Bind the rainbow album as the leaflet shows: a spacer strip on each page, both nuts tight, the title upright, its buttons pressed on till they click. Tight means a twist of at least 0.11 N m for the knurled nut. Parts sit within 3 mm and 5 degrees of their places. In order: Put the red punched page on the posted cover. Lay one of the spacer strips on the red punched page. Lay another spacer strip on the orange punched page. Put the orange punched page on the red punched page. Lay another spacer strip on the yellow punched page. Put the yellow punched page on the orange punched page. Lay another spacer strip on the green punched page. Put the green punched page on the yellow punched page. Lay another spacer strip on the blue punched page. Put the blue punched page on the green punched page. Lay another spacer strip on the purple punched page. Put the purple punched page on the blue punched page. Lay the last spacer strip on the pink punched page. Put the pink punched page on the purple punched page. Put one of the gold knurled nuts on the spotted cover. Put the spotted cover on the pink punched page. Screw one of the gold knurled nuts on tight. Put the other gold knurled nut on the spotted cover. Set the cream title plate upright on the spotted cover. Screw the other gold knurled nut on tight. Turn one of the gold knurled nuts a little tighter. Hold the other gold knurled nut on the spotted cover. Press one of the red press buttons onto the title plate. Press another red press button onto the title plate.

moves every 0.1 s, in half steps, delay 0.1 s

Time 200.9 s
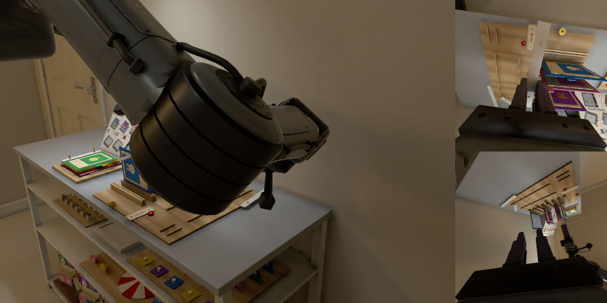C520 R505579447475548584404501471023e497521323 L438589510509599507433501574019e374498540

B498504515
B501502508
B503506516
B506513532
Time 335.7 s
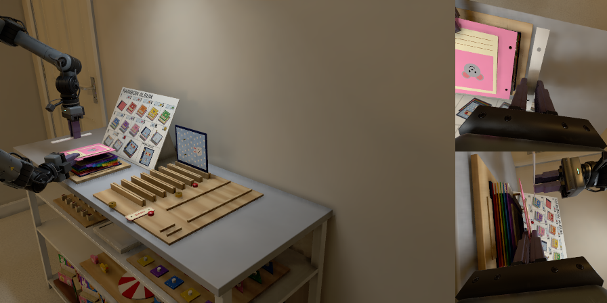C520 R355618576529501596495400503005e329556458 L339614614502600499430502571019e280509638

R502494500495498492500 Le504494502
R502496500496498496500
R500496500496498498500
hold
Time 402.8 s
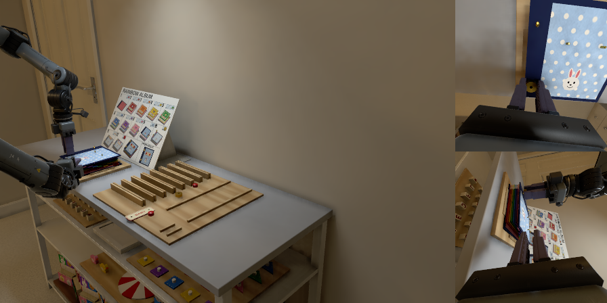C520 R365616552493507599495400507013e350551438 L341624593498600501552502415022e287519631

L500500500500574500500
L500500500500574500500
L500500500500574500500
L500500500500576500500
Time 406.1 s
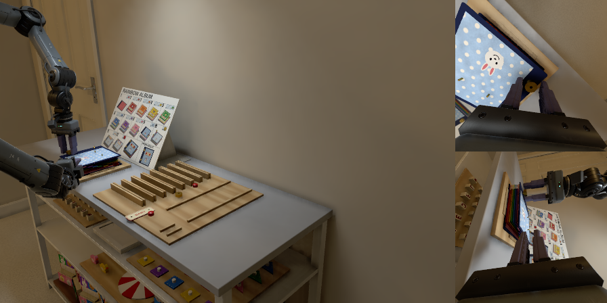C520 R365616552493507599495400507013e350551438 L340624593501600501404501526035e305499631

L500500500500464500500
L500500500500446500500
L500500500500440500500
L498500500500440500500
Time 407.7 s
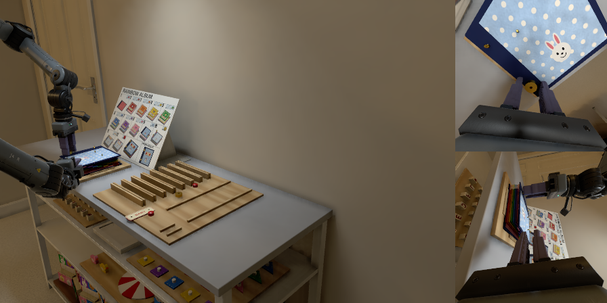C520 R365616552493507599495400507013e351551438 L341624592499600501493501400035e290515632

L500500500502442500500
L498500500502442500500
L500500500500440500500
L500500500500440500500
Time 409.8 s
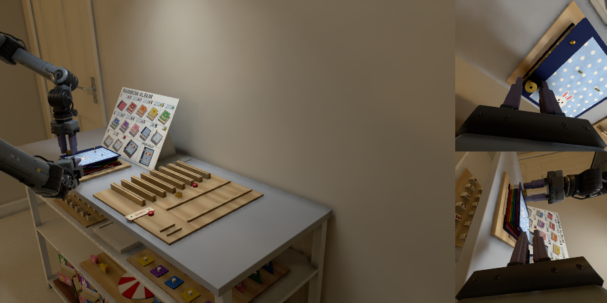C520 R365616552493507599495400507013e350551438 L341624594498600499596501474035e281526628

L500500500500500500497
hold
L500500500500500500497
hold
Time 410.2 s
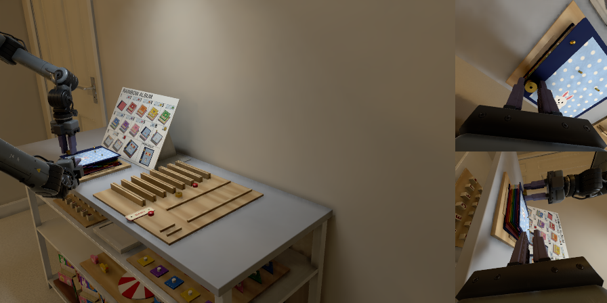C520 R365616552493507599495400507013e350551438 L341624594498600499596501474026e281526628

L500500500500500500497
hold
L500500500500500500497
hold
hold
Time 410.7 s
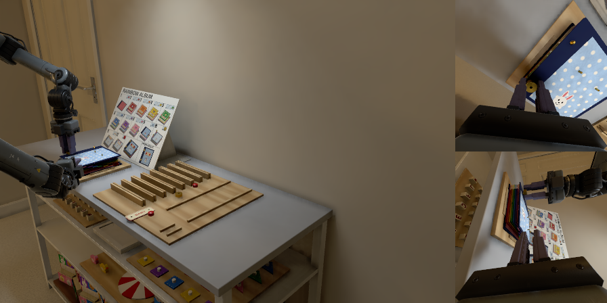C520 R365616552493507599495400507013e350551438 L341624594498600499596501474022e281526628

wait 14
L500500500500514500500
L500500500500544500500
L500500500500568500500
L500500500500574500500
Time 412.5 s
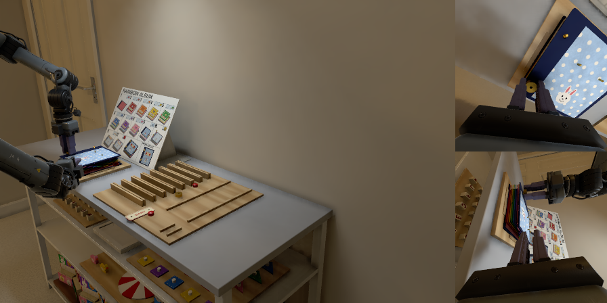C520 R365616552493507599495400507013e350551438 L342624594498600500584501446022e283524629

L500502500500574500500
L500500498500574500500
L500500498500576500500
L500500498500576500500
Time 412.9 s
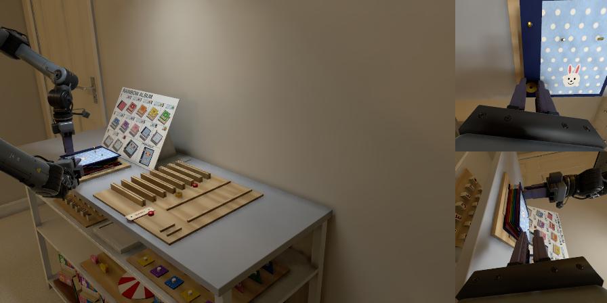C520 R365616552493507599495400507013e351551438 L341624593498600501541501409022e286520631

L500500498500574500500
L500500498500574500500
L500500498500574500500
L500500498500576500500
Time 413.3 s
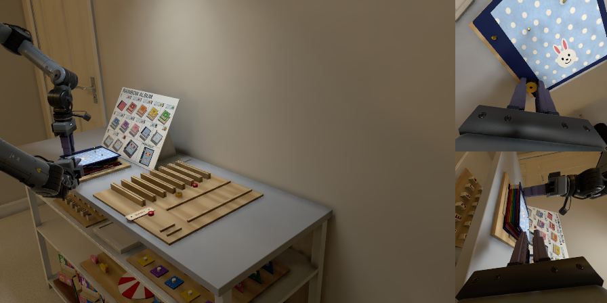C520 R365616553493507599495400507013e351551438 L341624592499600502484502401022e290516632

L500500498500576500500
L500500500498574500500
L500500500500574500500
L500500500500574500500
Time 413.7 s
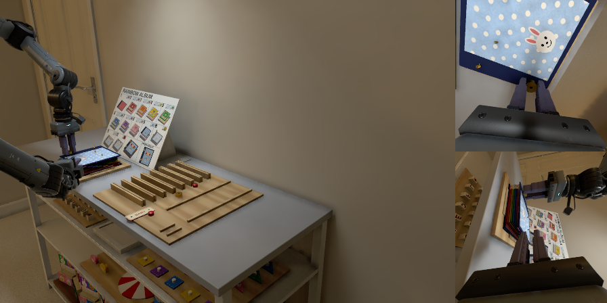C520 R365616552493507599495400507013e350551438 L340624592500600502432501426022e294511633

L500500500500574500500
L500500500500574500500
L500500500500560500500
L500500500500530500500
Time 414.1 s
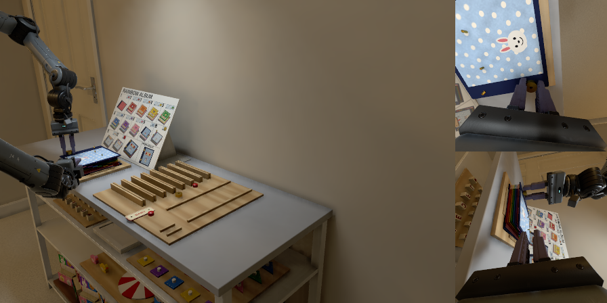C520 R365616552493507599495400507013e350551438 L340624592501600501404501471022e298507633

hold
hold
L500500500500500500513e488514499
hold
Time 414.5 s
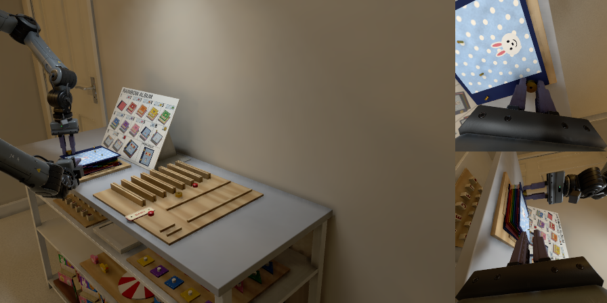C520 R365616552493507599494400507013e351551438 L340624592501600501403501475022e297508633

hold
hold
hold
hold
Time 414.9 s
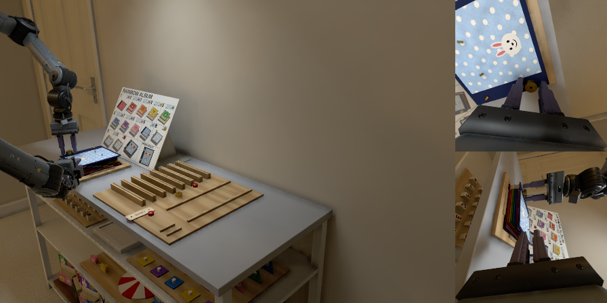C520 R365616552493507599495400507013e351551438 L340624592501600501403501475035e297508633

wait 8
L500500500500500500497
hold
hold
hold
L500500500500500500497
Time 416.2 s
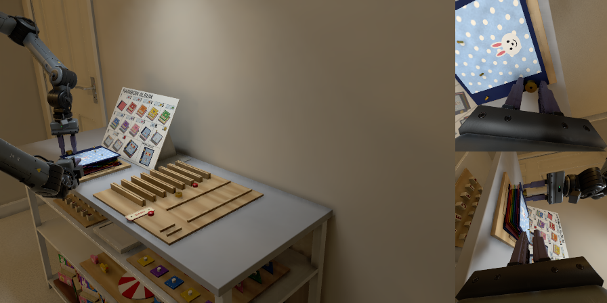C520 R365616552493507599495400507013e351551438 L340624592501600501403501475032e297508633

hold
L500500500500500500497
hold
L500500500500500500497
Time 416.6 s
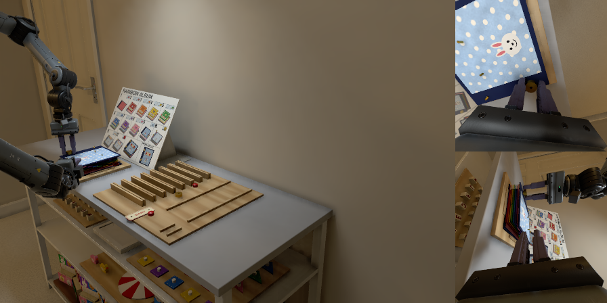C520 R365616552493507599495400507013e351551438 L340624592501600501403501475026e297508633

hold
L500500500500500500497
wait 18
L500500500500506500500
L500500500500518500500
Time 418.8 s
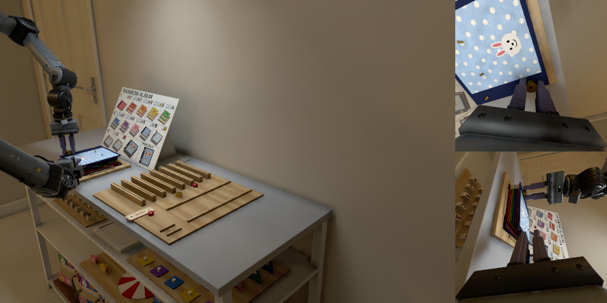C520 R365616552493507599495400507013e351551438 L340624592501600501403502475022e297508633

L500500500500526500500
L500500500500530500500
L500500500500530500500
L500500500500530500500
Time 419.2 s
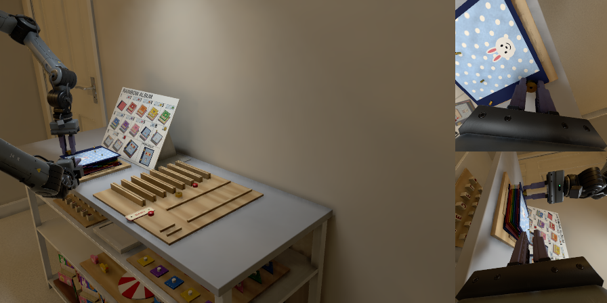C520 R365616552493507599494400507013e351551438 L340624593502600501400502495022e298506633

L500500500500530500500
L500500500500530500500
L500500500500530500500
L500500500500524500500
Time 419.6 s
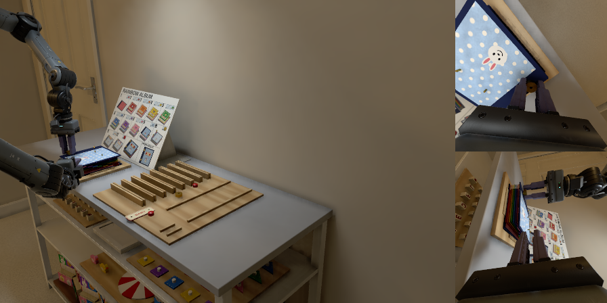C520 R365616552493507599495400507013e351551438 L340624593502600501402502518022e300504633

hold
hold
L500500500500500500513
hold
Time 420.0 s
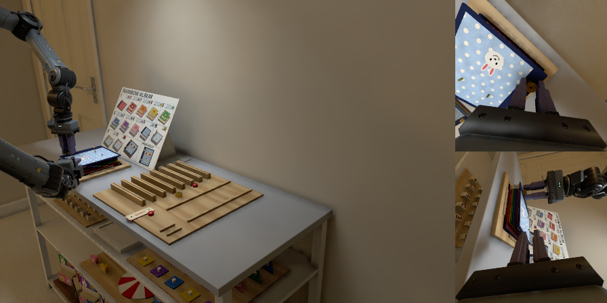C520 R365616552493507599495400507013e351551438 L339624593502600501403502526022e301503632

hold
hold
hold
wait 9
L500500500500488500500
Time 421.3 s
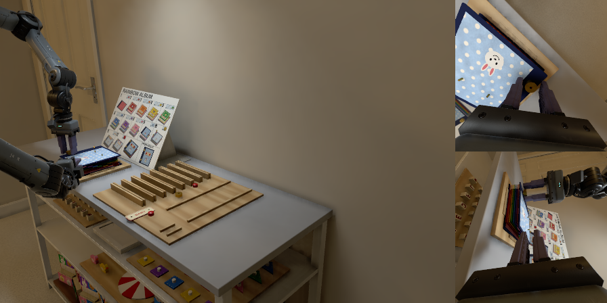C520 R365616552493507599495400507013e351551438 L339624593502600501403502526035e301503632

L500500500500464500500
L500500500500446500500
L500500500500440500500
L500500500500440500500
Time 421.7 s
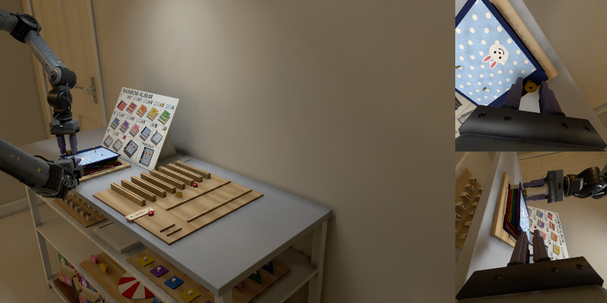C520 R365616552493507599495400507013e351551438 L340624593502600501400502496035e298507633

L500500500500440500500
L500500500500442500500
L502500500500442500500
L500500500500440500500
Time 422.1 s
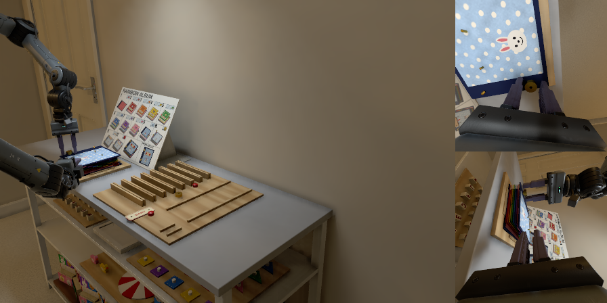C520 R365616552493507599495400507013e351551438 L340624592501600501412502452035e294511633

L500500500502440500500
L500500500500442500500
L502500500500440500500
L498500500500440500500
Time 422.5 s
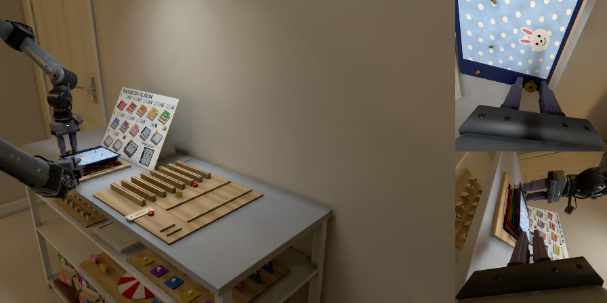C520 R365616552493507599495400507013e351551438 L341624592500600502439501421035e291514632

L500500498500442500500
L500502500500442500500
L502500500502440500500
L500500500500440500500
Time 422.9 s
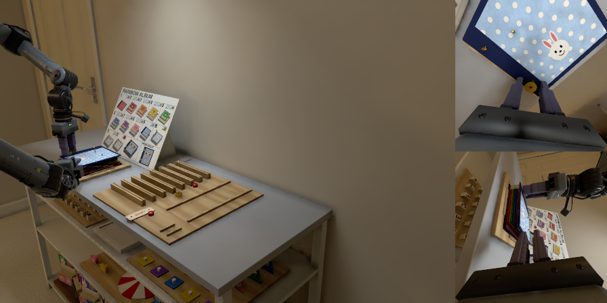C520 R365616552493507599494400507013e351551438 L341624592499600502487502401035e287518631

L500500500500440500500
L498500500500440500500
L498500498500442500500
L500500500500442500500
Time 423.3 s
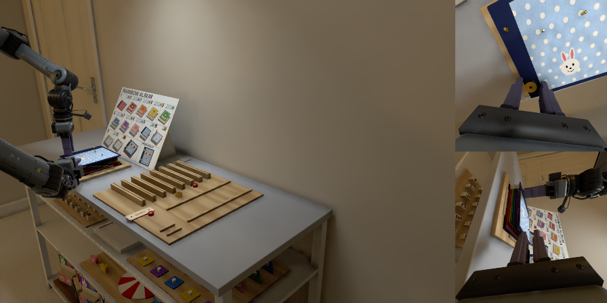C520 R365616552493507599494400507013e351551438 L341624593498600501533502406035e284522630

L500500500500440500500
L500500500502440500500
L500502500500440500500
L502500500500442500500
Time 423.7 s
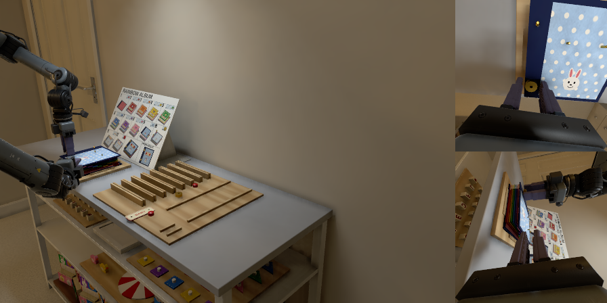C520 R365616552493507599495400507013e351551438 L341624593498600501572502430035e282526628

L500500500500442500500
L500500498500440500500
L500500500500452502500
L502500500500476500500
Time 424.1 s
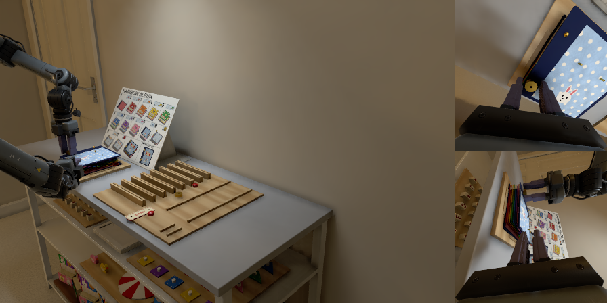C520 R365616552493507599495400507013e351551438 L341624593498600499595502469035e280529626

hold
hold
L500500502
hold
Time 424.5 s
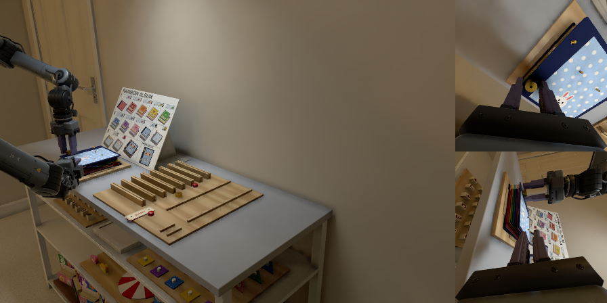C520 R365616552493507599495400507013e351551438 L341624594498600499597502474035e279529626

hold
hold
L500500500500500500497
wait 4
L500500500500500500497
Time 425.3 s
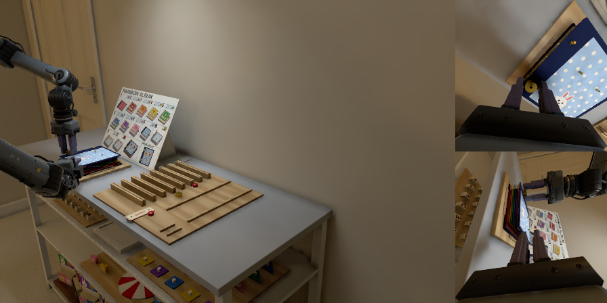C520 R365616552493507599495400507013e351551438 L341624594498600499597502474032e279529626

hold
L500500500500500500497
hold
L500500500500500500497
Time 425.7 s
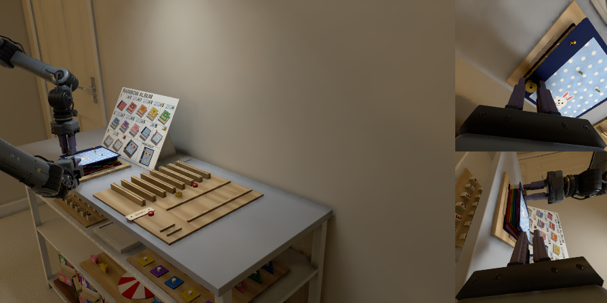C520 R365616552493507599495400507013e351551438 L341624594498600499597502474026e279529626

hold
L500500500500500500497
hold
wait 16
L500500498500516500500
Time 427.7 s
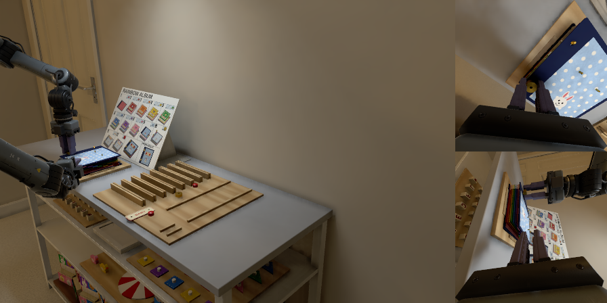C520 R365616552493507599495400507013e351551438 L341624594498600499597502474022e279529626

L502500498500546500500
L502500498500570500500
L502500498500576500500
L500500500500576500500
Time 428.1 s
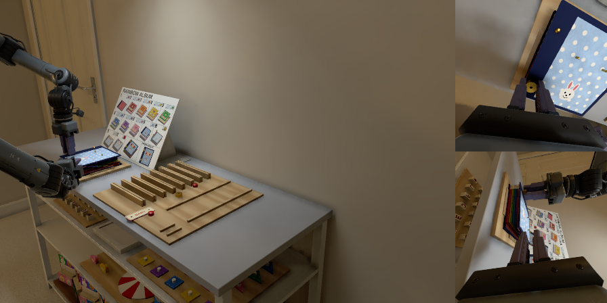C520 R365616552493507599495400507013e351551438 L342624593498600500575502434022e282526628

L500500500500578500500
L502500500500578500500
L502500498500576500500
L502500498500576500500
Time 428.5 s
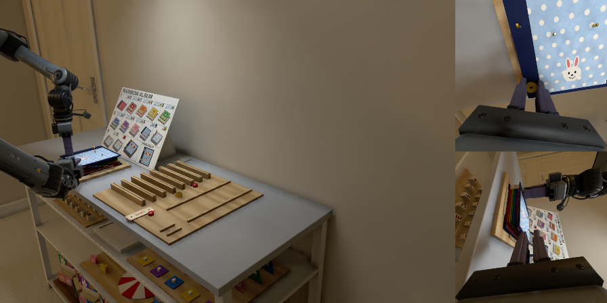C520 R365616552493507599495400507013e351551438 L341624593498600502525502403022e285522630

L500500498500578500500
L500500498500578500500
L500500498498576500500
L500500498498576500500
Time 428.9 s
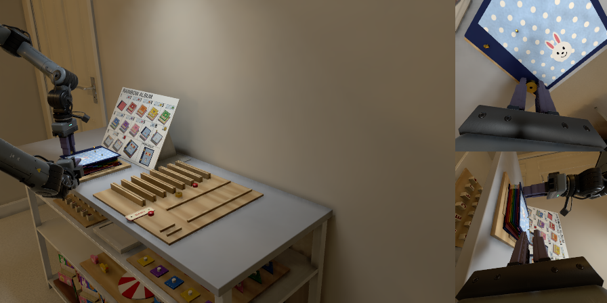C520 R365616552493507599495400507013e351551438 L341624592499600502473502404022e288518631

L500500498500578500500
L500500498500578500500
L500500500500576500500
L500500500500576500500
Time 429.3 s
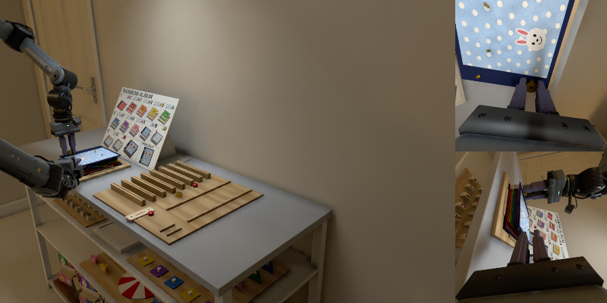C520 R365616552493507599495400507013e351551438 L340624592501600502419502442022e292513632

L500500500500576500500
L500500500500576500500
L500500500500578500500
L500500500500578500500
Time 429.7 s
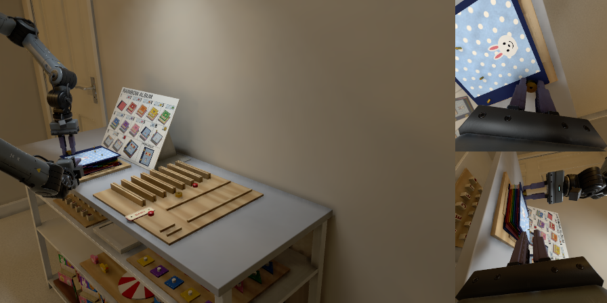C520 R365616552493507599495400507013e351551438 L340624593502600501400502498022e297508633

L500500500500562500500
L500500500500530500500
hold
hold
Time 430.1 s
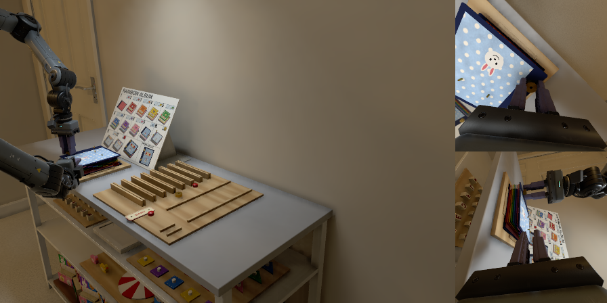C520 R365616552493507599495400507013e351551438 L339624593502600501404502526022e299505633

L500500500500500500513
hold
hold
hold
hold
